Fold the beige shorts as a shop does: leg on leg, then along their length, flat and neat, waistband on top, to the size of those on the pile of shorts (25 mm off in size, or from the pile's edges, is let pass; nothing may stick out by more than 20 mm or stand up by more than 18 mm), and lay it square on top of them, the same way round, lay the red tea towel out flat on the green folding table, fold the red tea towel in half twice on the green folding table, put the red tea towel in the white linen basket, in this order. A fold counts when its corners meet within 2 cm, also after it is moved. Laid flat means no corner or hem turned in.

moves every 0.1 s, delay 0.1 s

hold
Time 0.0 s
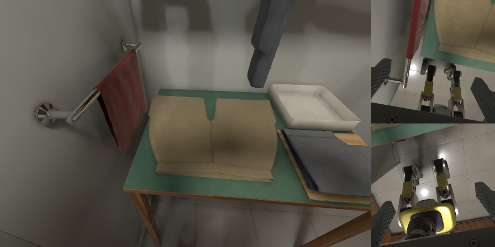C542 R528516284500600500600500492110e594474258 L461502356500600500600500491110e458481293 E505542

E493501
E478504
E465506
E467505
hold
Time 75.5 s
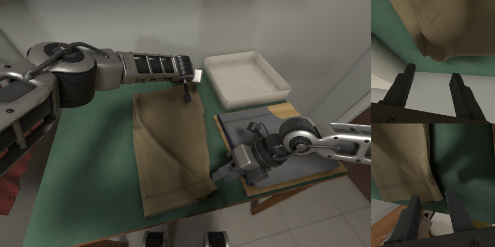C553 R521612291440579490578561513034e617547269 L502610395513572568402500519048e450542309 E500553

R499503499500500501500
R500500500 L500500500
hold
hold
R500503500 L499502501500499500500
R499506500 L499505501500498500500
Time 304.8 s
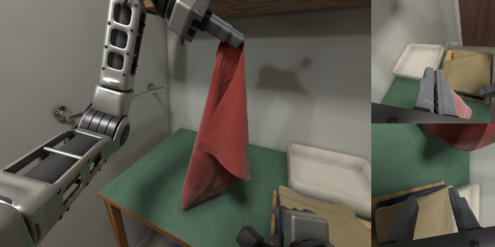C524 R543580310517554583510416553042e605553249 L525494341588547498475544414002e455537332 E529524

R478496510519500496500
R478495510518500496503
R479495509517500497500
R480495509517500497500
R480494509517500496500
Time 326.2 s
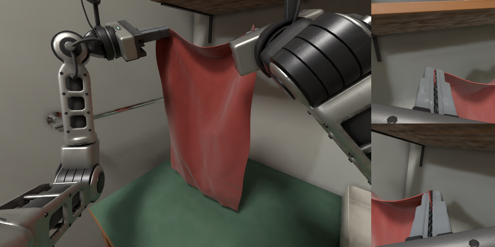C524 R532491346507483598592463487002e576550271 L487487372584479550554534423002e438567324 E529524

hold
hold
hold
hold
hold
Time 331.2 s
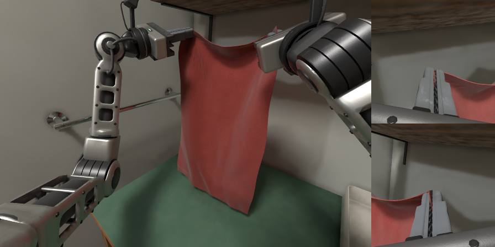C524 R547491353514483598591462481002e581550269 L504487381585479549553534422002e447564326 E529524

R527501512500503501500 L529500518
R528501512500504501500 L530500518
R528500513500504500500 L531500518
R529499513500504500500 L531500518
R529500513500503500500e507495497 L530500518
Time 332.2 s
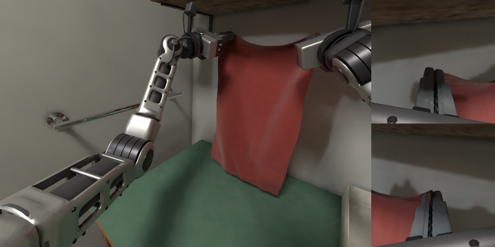C524 R577491366526483595588463469002e588548265 L537487400585479548552534422002e468551328 E529524

R522500509500503500500 L523500514
R520500509500503500500 L521500513
R518500508 L518500511
R515500507500502500500 L516500510
R513500505500502500500 L514499509500500499500
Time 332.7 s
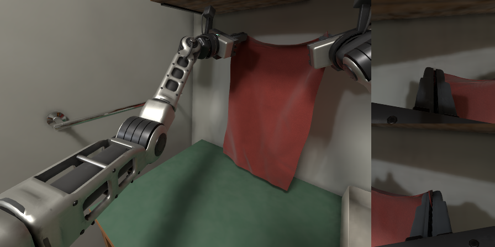C524 R589491371530483594586463465002e589545265 L548487407585479548552534422002e476540327 E529524

R509500504 L511499507
R505500503 L506500503
R502500501500501500500
R500500500
hold
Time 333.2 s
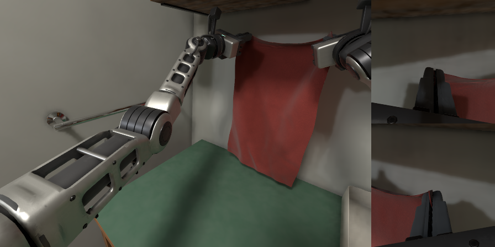C524 R592491373532483593585463463002e588544266 L552487410585479548552533422002e479534326 E529524

hold
L500500500 E499502
E488517
E466543
E445569
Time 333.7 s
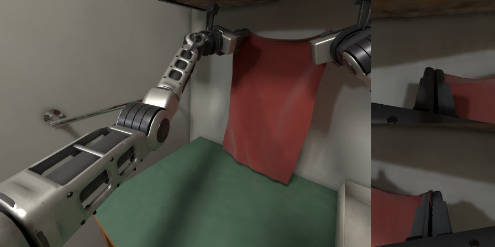C526 R588490375530483594586463466002e587543268 L548486411584479550554533423002e476533326 E527526

E437580
E447567
hold
hold
hold
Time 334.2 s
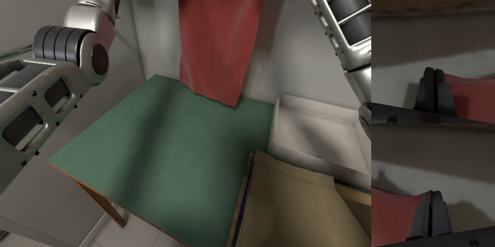C545 R547484397505483598592463489002e574537293 L499480421568479570572533440002e452527320 E512545

hold
hold
hold
hold
hold
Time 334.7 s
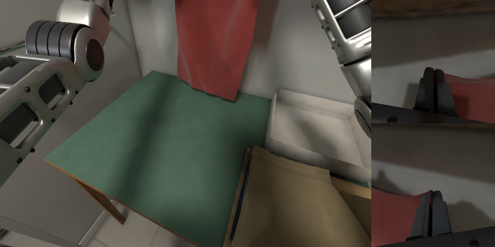C546 R546484398504483598592463490002e573537294 L497480421568479571573533440002e451526320 E511546

hold
hold
hold
hold
hold
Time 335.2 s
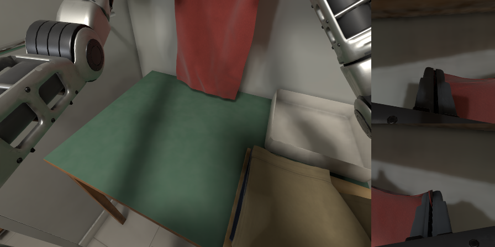C546 R546484398504483598592463490002e573537294 L497480421568479571573533440002e451526320 E511546

hold
hold
hold
hold
hold
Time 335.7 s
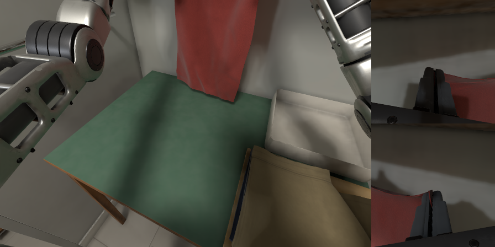C546 R546484398504483598592463490002e573537294 L497480421568479571573533440002e451526320 E511546

hold
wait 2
R498502495 L498502496500501501500
R496504491499499499500 L495504491
R495505489 L494506488500500502500
R494505488499500499500 L494507487500500502500
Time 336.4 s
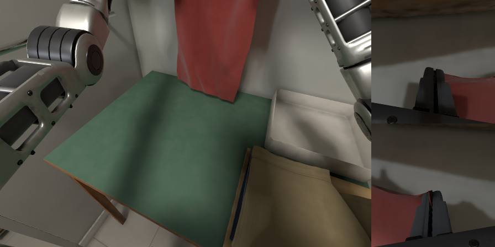C546 R545485396503483599592462491002e574538294 L496480420568479570572534440002e450530320 E511546

R494507486499500499500 L494508486500501502500
R493508485498500499500 L493509485500501502500
R493511486498499498500 L493510484500500502500
R493512486498499498500 L492512484500501502500
R494514485498499498500e509508495 L493514485499501503500e492520496
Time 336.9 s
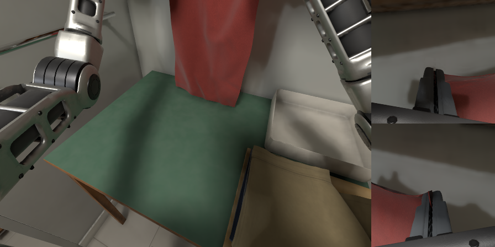C546 R541489388502486599591460493002e577543292 L492485412569482570571537439002e444542319 E511546

R493516485498499497500 L492516484499501504500
R493518485497499496500 L492518484499502504500
R492520485497499496500 L492521484500502504500
R492522484497499497500 L492523483500502504500
R492524484497498497500 L492524482499502504500
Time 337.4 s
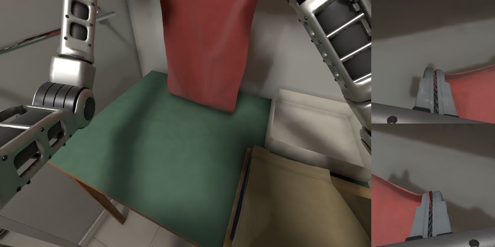C546 R537498380499490600589454496002e581548289 L488494403572488568566541437002e438553316 E511546

R491524483497498495500 L491524482499502505500
R491524482496497494500 L490524481500502506500
R491525480495496494500 L490525479501503508500
R490526479495496493500 L490526479501503509500
R489526479495495492500 L490527479501503509500
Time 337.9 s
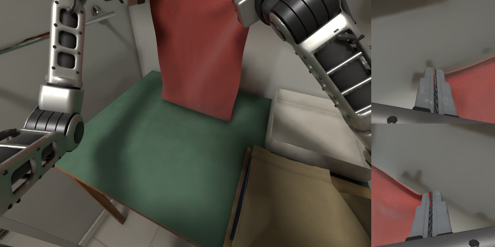C546 R533511370494498600585447504002e585555285 L483508392575496566559547435002e429564310 E511546

R490528479494495492500e513505490 L489528478501503510500
R489528478494495492500e511504491 L489528477501504510500
R489528477495495492500e510507490 L488528476501504510500
R489528477495494492500e509506490 L488529476501503510500
R488529476494494491500 L488529476501503510500
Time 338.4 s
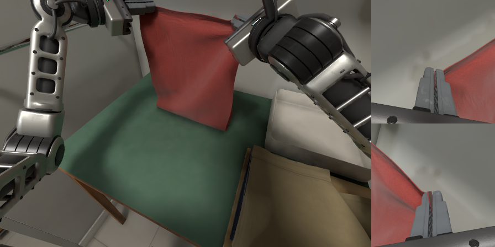C546 R526526358485509598575436517002e591559279 L477523380579509561546558433002e418572301 E511546

R488529475493493490500 L488529475501505511500
R488529475493492489500 L487529474501506512500
R488529474493490488500 L486529473501507514500e481505480
R487528473493489488500 L486529473501508514500
R487528472492488488500 L486529473502508514500
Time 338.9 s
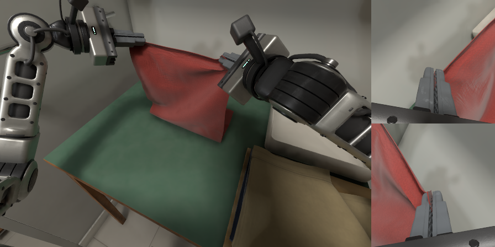C546 R520542345474524593557426535002e596561274 L470539366581525554525567431002e407577290 E511546

R487529472492488487500 L485529473502508515500
R487528473493489487500 L485529473502508515500
R488528473493489487500 L486528473501508514500
R488527474492489487500 L486527474501508514500
R489526475492489487500 L486527476502508514500
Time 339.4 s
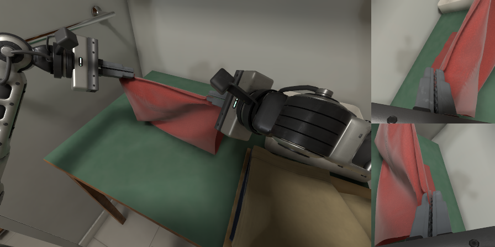C546 R512558330462544582529422555002e599560272 L463555350579544542496573431002e397578278 E511546

R489525476493489488500 L486526478503510513500
R490524477494489489500 L487525478503512512500e492500484
R491523479495489490500 L488524479504513511500
R492522480496489490500 L488523481504514510500
R492521480496489491500 L488522482504514509500
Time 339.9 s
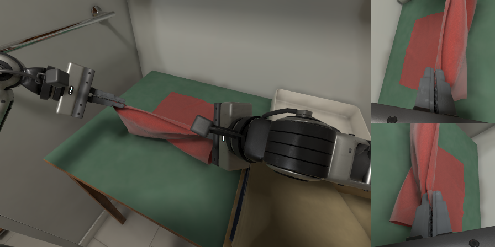C546 R506571317458561567500426567002e598560274 L457569337575560529466572439002e391577268 E511546

R492520481495489491500 L488521483504514509500
R493520482495490491500e496495507 L489520483504514509500
R493519483496490491500e495496507 L489520484504513509500
R494518484496490491500 L490520485504513509500
R494518484496490491500 L490519486503513509500
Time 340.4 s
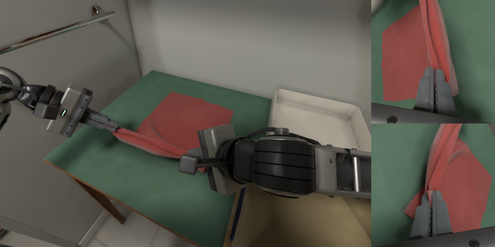C546 R501582307456572553475433570002e596559276 L452580327570570514441568457002e388576261 E511546

R494518485496491492500 L491518486503512508500
R494517485496491492500 L491518487504511507500
R494516485497492492500 L491517487504511507500
R495515486497492493500 L491517488503512506500
R495514488498492495500 L492516489503512505500
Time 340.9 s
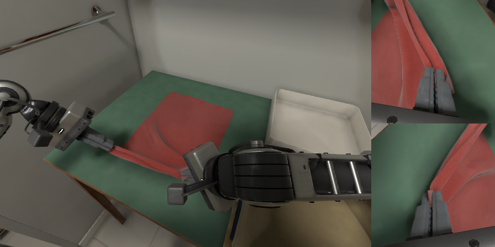C546 R498591298459581541453443567002e591559279 L448590318563578503424561477002e386575256 E511546

R495514488498493496500 L492515490503511503500
R495513488499493496500 L493514490503511502500
R495513489499493496500 L493514491502510502500
R496512490499494497500 L494513492502509502500
R496511491499495497500 L495512492503509502500
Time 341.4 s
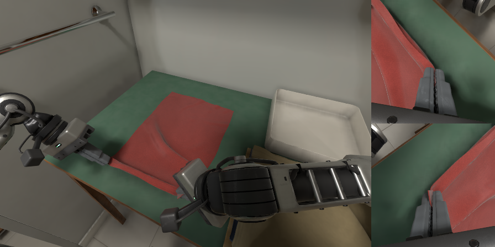C546 R495599292460586533440448561002e588561280 L444598312558581493419558497002e385574252 E511546

R496510492499495497500 L495512493502509502500
R496509493499495497500 L495511494502508501500e501502497
R497508493499496497500 L495509495502507501500e502503496
R497507493500496498500 L496508494502506501500
R497506495500496498500 L497508495501506501500
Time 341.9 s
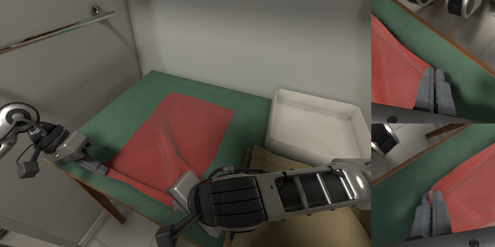C546 R493604287462588528432453556002e585563281 L442604308555583487418556513002e385574250 E511546

R498506496499497498500 L497507496501505501500
R499504498
hold
hold
hold
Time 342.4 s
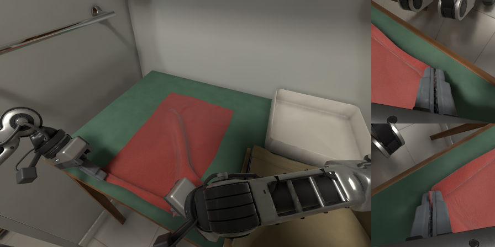C546 R492607285462589525428455553002e584563281 L441606306553583485419555520002e385574249 E511546

hold
R500499500
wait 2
R501500500 L499500500
R502500499 L498501499
R502500498501500500500 L497501498500500500500
R503500498 L497500498500500499500
R504501497500500500500 L496500499
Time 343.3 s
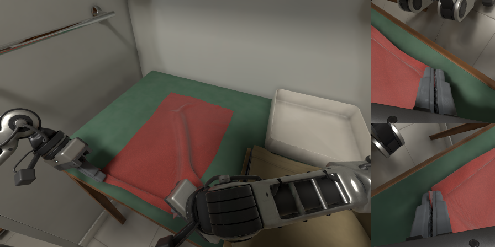C546 R492606285462589526428454552002e584563281 L441607305553583484419556520002e385574248 E511546

R504501497 L496501499500499499500
R504501497500500500500 L496501498
R504501497 L496501499500499500500
L496500500
R503501499 L496500500500500500500
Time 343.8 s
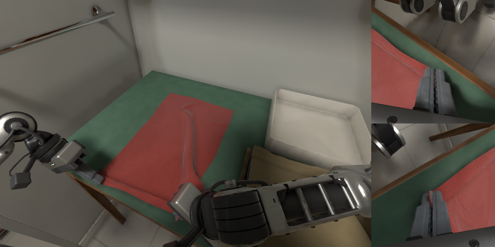C546 R493607283461588526429453552002e586564280 L439607303555582484420557519002e385574245 E511546

hold
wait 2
R501500499500500500500
R500500498 L499500501500500500500
R500500496500499500500
R498500495500497500500 L499499501500500499500
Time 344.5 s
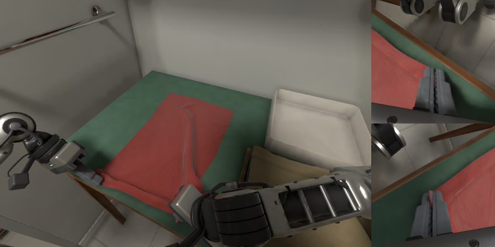C546 R493607282460588526429452551002e586564279 L439607303556581483421558520002e385574245 E511546

R498500495501497500500 L499499500500500499500
R497500495501497501500 L499500500500501499500
R497500494500497501500 L500500499500501498500
R497500495500497501500
R497499496501497500500 L500500500499500499500
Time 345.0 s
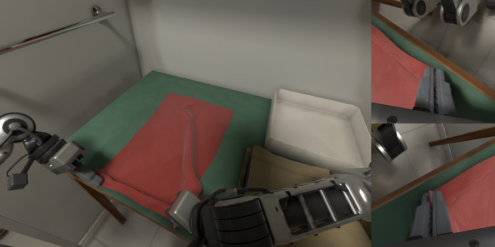C546 R492607280457587524426451547002e586565279 L439607302558580482423560521002e385575245 E511546

R498499497501498500500 L501500500499501499500
hold
hold
R500500500
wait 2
R499500500 L499500500
R498500501500500501500 L498500501
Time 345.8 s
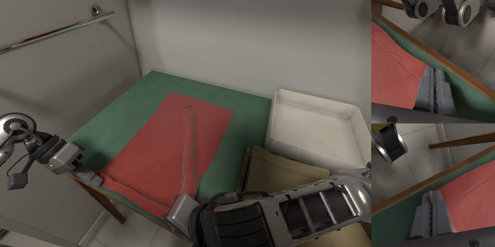C546 R491607278456587524425450544002e586565279 L440607302558579481424562521002e385575245 E511546

R497500501 L497500502
R496500501501500501500 L496500502
R495500501501500502500 L495500502501500501500
R495501500501499502500 L495500502
R495501500501499502500 L496500502
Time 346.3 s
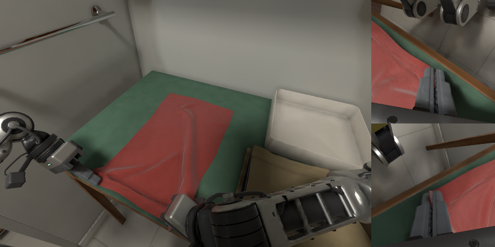C546 R489607279454585525427448543002e585566279 L438607303558579481424561521002e385574245 E511546

R495500501501500502500 L495500502
R495500501 L495500502
R496500501501500501500 L496500502500500501500
R497501501501500501500 L497500502
R498501501 L498500501
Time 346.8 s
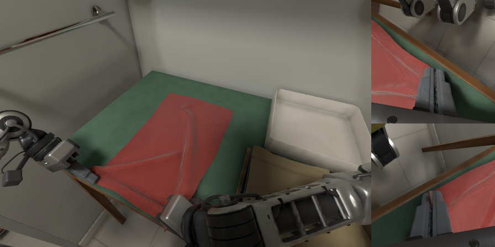C546 R486607279451583526428445542002e584567279 L435607304557580481423560521002e384574246 E511546

R499500500500500501500
hold
hold
hold
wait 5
R502494501 L501494501500498500500
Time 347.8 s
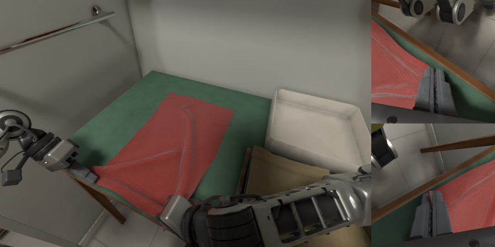C546 R486607279450583526429444542002e584567279 L435607304557580481423560521002e384573246 E511546

R504488502500500499500 L503488501499496500500
R506484503499501499500 L504484501499494500500e495493501
R506481504 L505481502499493500500e491487501
R508478505499501499500 L506477503498492499500e492488503
R508476506499501499500 L507474505498491499500
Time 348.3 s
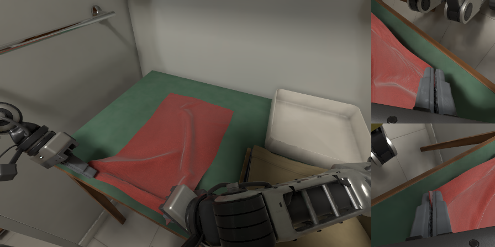C546 R488600281452584526429445544002e585563281 L437599305559580486421560513002e382571246 E511546

R508473509498502499500 L507472507498490499500
R509471511498502500500 L507471508498490499500
R509470513499503502500 L507469511497489497500
R509469515500505505500 L507468514496488495500
R509468516500506506500 L508467517496487493500
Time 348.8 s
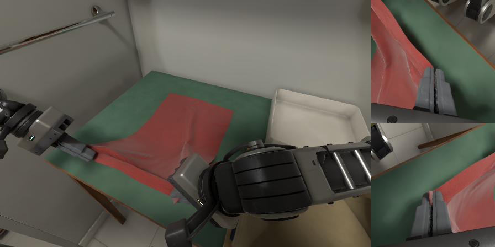C546 R493584286451583526432445548002e589553283 L441583309564577493423563494002e380567250 E511546

R510468518500506506500 L510466519496486493500
R511468520500505507500 L510466521496486493500
R511468521500506507500 L510467522496486493500
R511468522500507507500 L510467523495487492500
R511469522499507508500 L510468523495487492500
